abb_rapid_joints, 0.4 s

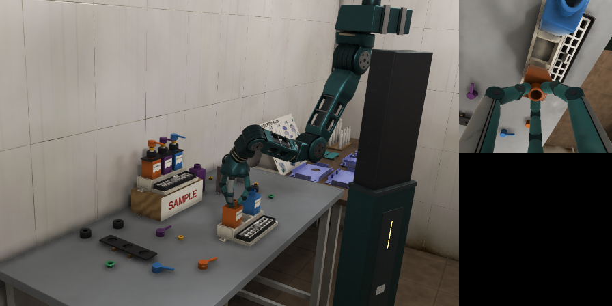R joints -91 23 88 -40 -101 -111, 143 434 125, 0 0 -100, -98 -18 0, 20, tips 0 -18 152, 16 9 152, -16 9 152. Torso joints 811. Base. Camera -989 1330 702, 76 -59 -28, -59 -80 6
MoveAbsJ [-90.9,22.9,88.2,-40.0,-100.5,-110.7], vmax, fine, tool0;
g_MoveTo 20.0;
Set_thumb [0.0,-17.5,151.7];
Set_index [16.3,9.4,152.1];
Set_middle [-16.1,9.3,151.8];
Set_torso [810.6];
Set_base [0.0,0.0,0.0];

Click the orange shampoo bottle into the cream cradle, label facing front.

MoveAbsJ [-90.9,23.0,88.6,-40.1,-100.7,-110.8], vmax, fine, tool0;
g_MoveTo 19.8;
Set_thumb [0.0,-18.5,151.7];
Set_index [17.4,9.5,152.2];
Set_middle [-17.3,9.4,152.0];
Set_base [0.2,0.0,0.0];
